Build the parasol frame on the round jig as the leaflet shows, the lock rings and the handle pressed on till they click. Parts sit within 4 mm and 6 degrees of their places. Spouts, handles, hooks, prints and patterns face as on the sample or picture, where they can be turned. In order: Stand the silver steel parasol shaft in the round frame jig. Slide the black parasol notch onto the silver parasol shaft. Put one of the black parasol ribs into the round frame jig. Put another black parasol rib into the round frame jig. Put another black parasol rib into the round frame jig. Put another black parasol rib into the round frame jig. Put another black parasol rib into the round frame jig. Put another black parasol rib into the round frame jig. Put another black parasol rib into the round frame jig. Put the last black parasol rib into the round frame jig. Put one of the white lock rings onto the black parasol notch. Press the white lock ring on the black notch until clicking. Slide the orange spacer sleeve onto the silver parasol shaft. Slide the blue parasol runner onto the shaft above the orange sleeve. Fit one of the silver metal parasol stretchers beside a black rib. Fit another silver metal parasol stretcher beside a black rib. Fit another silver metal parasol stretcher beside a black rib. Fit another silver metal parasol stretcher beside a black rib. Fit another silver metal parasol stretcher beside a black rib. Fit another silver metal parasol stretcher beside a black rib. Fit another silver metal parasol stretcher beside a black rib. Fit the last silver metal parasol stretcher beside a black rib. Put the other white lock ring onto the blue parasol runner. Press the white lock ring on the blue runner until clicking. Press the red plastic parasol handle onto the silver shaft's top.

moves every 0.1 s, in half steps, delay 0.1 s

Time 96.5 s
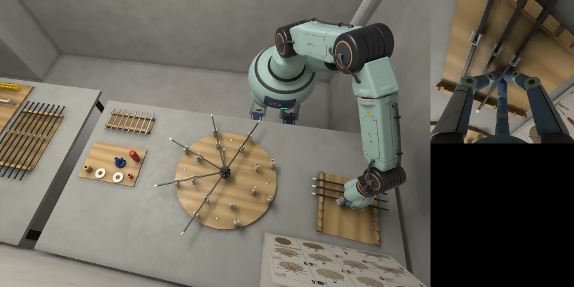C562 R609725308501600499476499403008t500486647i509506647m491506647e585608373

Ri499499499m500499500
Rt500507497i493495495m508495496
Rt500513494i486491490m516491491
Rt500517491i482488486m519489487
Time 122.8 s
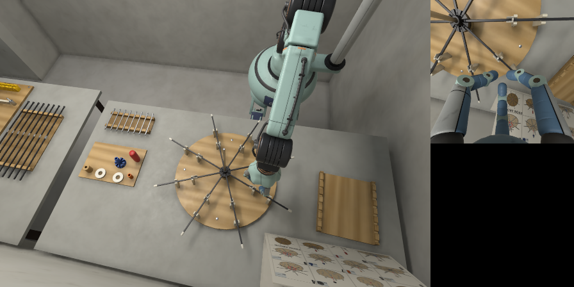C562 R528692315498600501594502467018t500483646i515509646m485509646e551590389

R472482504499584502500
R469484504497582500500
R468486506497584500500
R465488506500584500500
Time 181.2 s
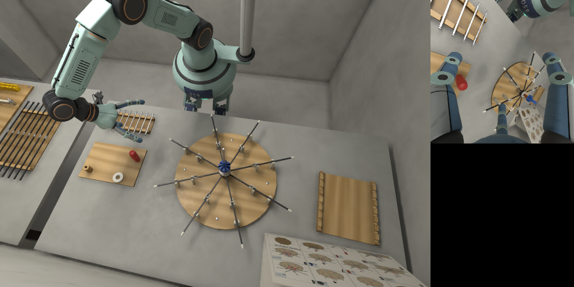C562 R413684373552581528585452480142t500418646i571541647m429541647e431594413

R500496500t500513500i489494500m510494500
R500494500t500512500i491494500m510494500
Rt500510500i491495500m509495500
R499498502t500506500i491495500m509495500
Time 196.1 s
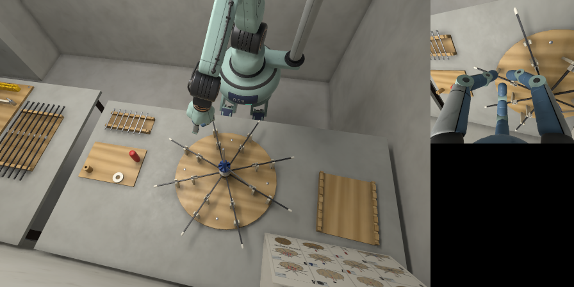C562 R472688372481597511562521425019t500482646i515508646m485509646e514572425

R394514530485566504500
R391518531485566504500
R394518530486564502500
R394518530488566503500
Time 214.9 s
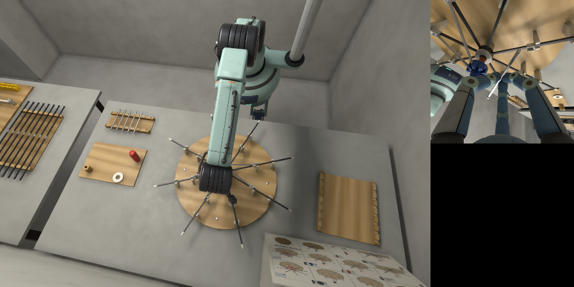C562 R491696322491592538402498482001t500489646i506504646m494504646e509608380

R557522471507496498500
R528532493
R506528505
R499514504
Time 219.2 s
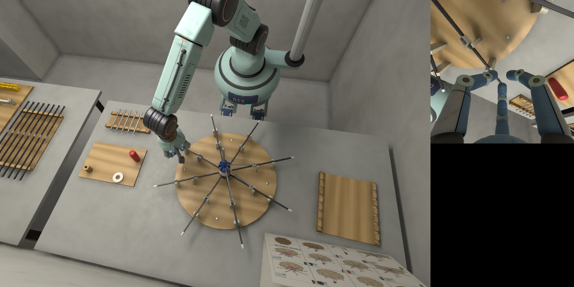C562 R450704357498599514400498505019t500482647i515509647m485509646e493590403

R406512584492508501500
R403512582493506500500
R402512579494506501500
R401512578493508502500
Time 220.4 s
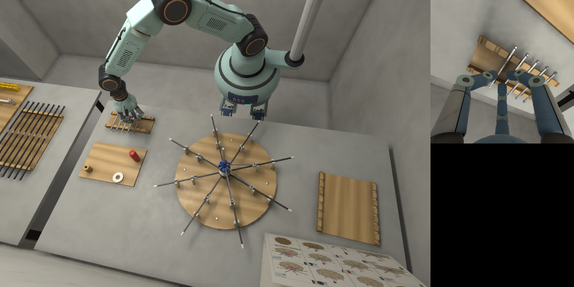C562 R397717401500600499402500518019t500482647i515509647m485509647e462600421

hold
hold
hold
R500506500
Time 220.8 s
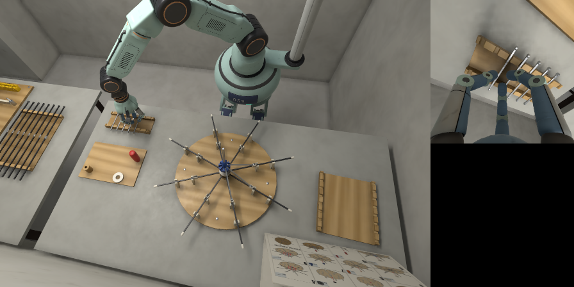C562 R397719401499600499402499519019t500482647i515509647m485509647e461601420

R500514500
R501522498
R501526498
R500522500
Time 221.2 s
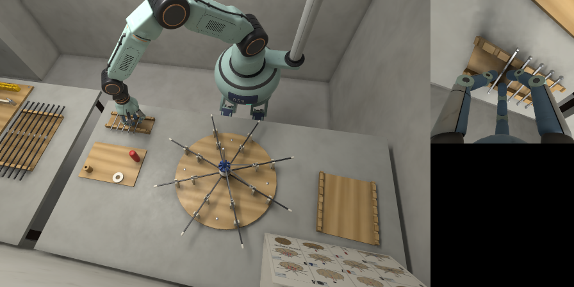C562 R397723401499600500402499519019t500482647i515509647m485509647e460602420

R500516500
R500508500
hold
hold
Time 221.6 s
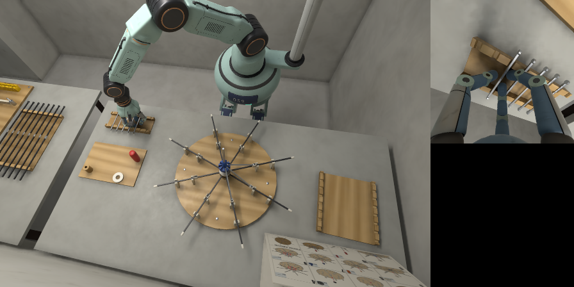C562 R397726401499600500402499519019t500482647i515509647m485509647e459604419

Rt500505500i496497500m504498500
hold
Rt500505500i496497500m504497500
Rt500505500i495497500m504497500
Rt500505500i495498500m504497500
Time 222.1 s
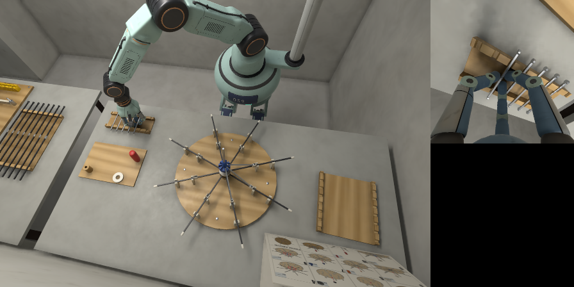C562 R397725401499600500402499519010t500487647i511506647m489506647e459604419

Rt500500499i499500500m505497500
Rm505497499
Rt500503499i498498499m502498499
Rt500508498i493495497m504497497
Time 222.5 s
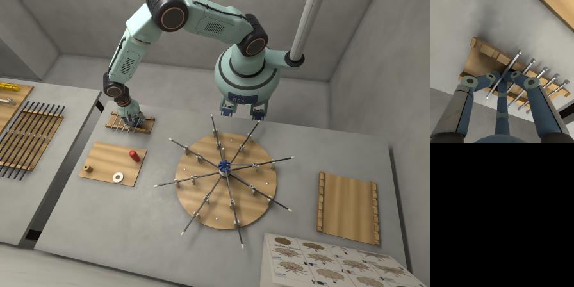C562 R397725401499600500402499519006t500487647i509506647m493505647e459604419

Rt500511496i489493494m507495495
Rt500511494i489492493m510493493
hold
R500488500t500510495i491492494m509492494
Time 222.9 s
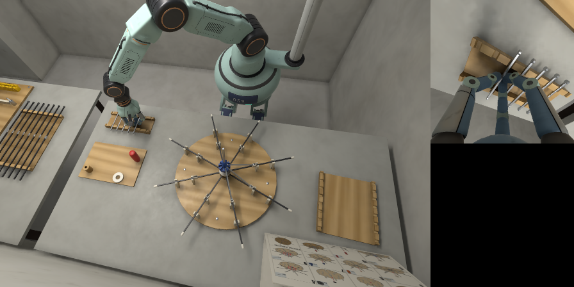C562 R397725401499600500402499519002t500490647i506505646m494505646e459604419

R500466500
R506448499500498500500i492492494
R516440499502492501500
R542450497500478503500
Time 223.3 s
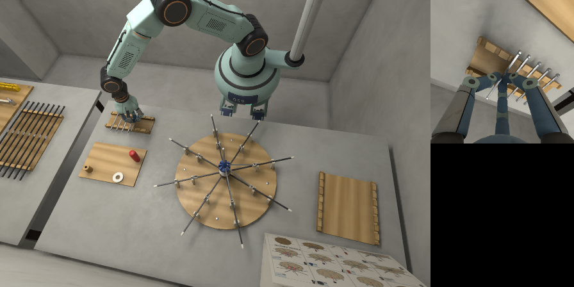C562 R398717401499600500402499517002t500489647i506505646m494504646e462600420

R578470496501462506500
R603486493502448507500
R611494489504442508500
R612494484504440508500m508492494
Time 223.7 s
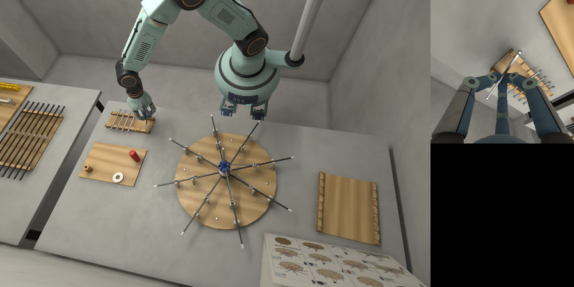C562 R416712399494600500401494486002t500489647i506504646m494504646e475589421

R610492478504440505500
R606488472504440505500
R605482467502438507500
R602480464502436507500i493492495m507492495
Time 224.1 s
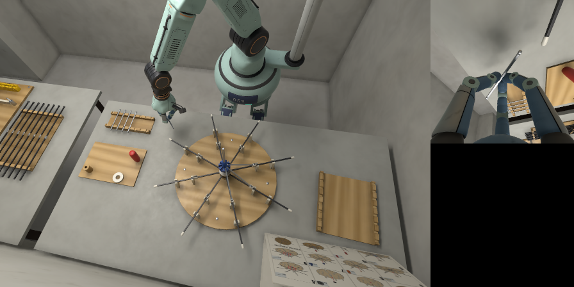C562 R439709394488599498418489444001t500489647i506504646m493504646e492580421

R602478462501436506500
R595476457500436507500
R593476453500436510500
R592478452500434510500
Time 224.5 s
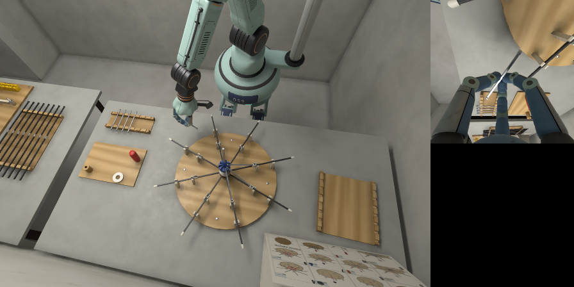C562 R461704385483598492456485412002t500489647i506504646m493504646e507574425

R587478451500434510500
R587478448499434512500
R585480447500434513500
R583484447501432516500
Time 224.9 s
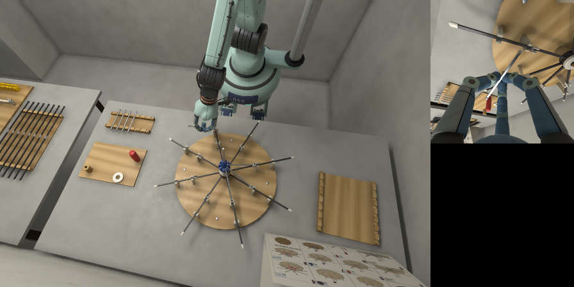C562 R480699374480596483505483402002t500489647i506504646m493504646e516570431

R583486447500432517500i494491495m506492495
R584488446498432519500
R581492446499432522500
R573500447499436522500
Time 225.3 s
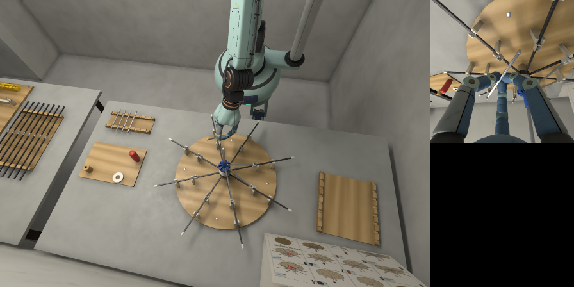C562 R498696362477593472555488417002t500489647i506504646m493504646e520570433

R564510448499442522500
R545520457500456517500
R517532470498478509500
R499530484
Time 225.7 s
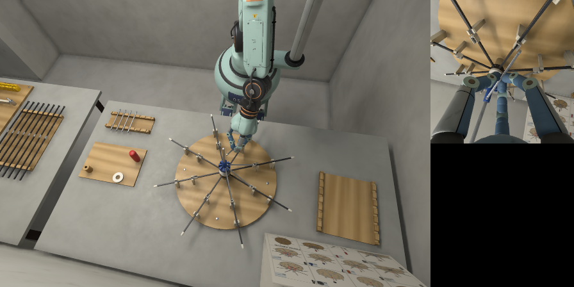C562 R510698352476590464581498442002t500489647i506504646m493504646e521572426

R496514495500498500500
hold
hold
hold
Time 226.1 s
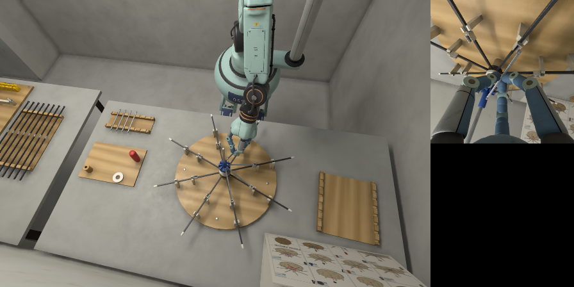C562 R510702350476590463583499445002t500489647i506504646m493504646e521573421

hold
hold
R498502499497502500500t500512494i495491495m505492496
R495504496
R494510495498502503500
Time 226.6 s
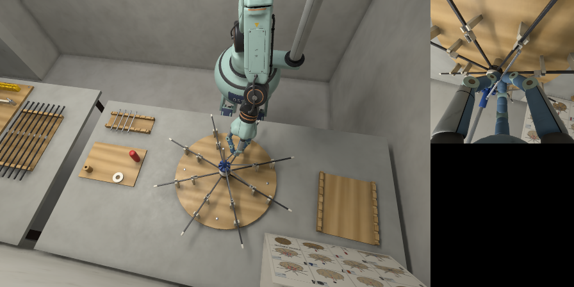C562 R509702350476589462583499444002t500489647i506504646m493504646e521574421

R495514494495504504500
R498516496
R500516500
R500512500
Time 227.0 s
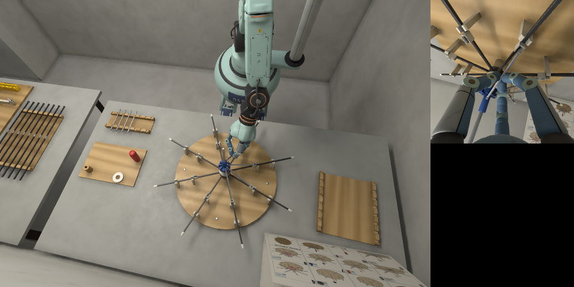C562 R508705349474588460582499443002t500489647i506504646m493504646e521575418

R500508500
hold
R500502500
hold
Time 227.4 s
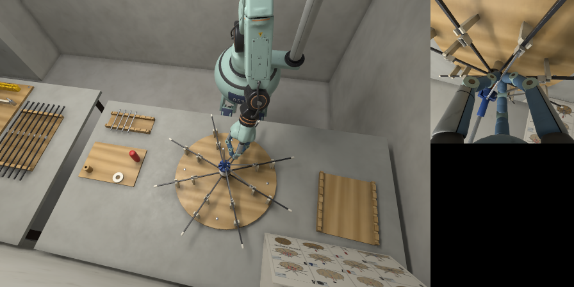C562 R508707349474588460582499443002t500489647i506504646m493504646e521576416

Rt500511495i490494494m511494494
Rt500508496i492496495m508496495
Rt500503499i498498499m502498499
Rt500499500i501500500m498500500
Rt500496500i503501500m497501500
Rt500495500i505502500m495502500
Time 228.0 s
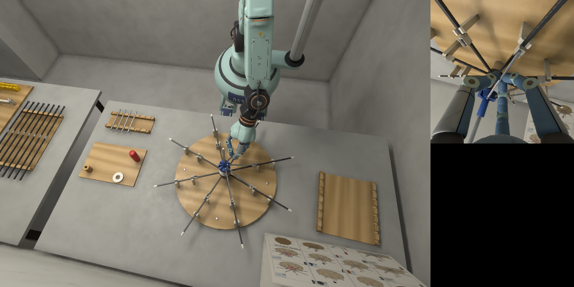C562 R508707349474588460582499443004t500488648i507505646m493505647e521576416

Rt500493499i509504500m492504500
Rt500497499i507503500
Rm496502500
R500496503
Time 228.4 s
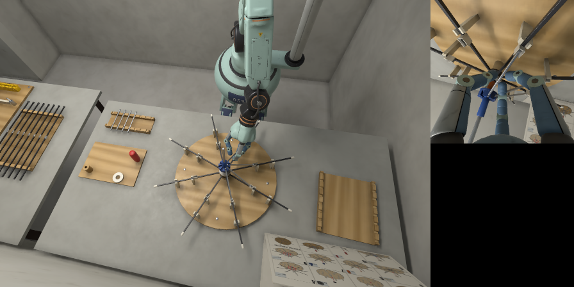C562 R508707349474588460582499443018t500481647i514508646m486508646e521576416

R506480509
R508460516
R503454522500508497500
R489462524500518493500
